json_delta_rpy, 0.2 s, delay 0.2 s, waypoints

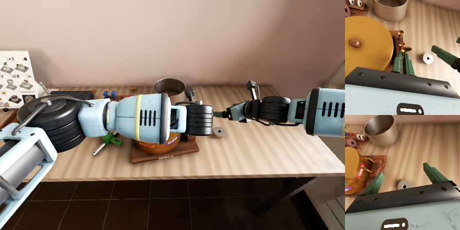R 632 -226 136, 70 35 -62, 45 -90 -1, 107. L 560 -70 151, 70 -4 -71, -6 -100 -1, 6. Base. Head 0 44. Camera 166 -1 554, 72 0 -69, 0 -100 0

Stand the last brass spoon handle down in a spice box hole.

{"right": {"position": {"x": 7.7, "y": -21.8, "z": 0.4}, "rotation": {"roll": -0.6, "pitch": 0.0, "yaw": 0.4}, "grip": 1.00}, "left": {"position": {"x": 5.0, "y": -8.3, "z": -40.6}, "rotation": {"roll": -0.1, "pitch": -0.1, "yaw": -0.4}, "grip": 0.00}, "base": {"forward": -0.1, "left": 0.0, "turn_left": 0.0}, "head": {"pan": 0.8, "tilt": -0.1}}
